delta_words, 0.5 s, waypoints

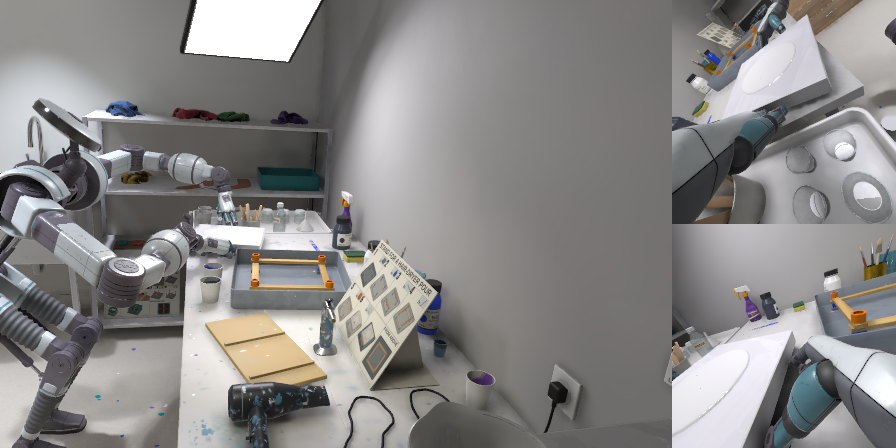R -417 745 2043, -2 65 76, 100 -1 4, 86, tips 22 -14 152, 22 131 152, 8 54 93. L -477 754 2461, 5 98 19, -48 -14 86, 33, tips 73 -128 92, 37 -173 123, 6 -189 127. Base. Camera 1560, 2 27 96, 100 -8 0

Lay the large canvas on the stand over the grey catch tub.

R left 1 up 2 away 3 tipaway 10 close 4t505503501i503498501m500500500 L right 1 down 34 near 16 tipnear 17 cw 1 open 5t500500500i504491489m503499499 B500500500
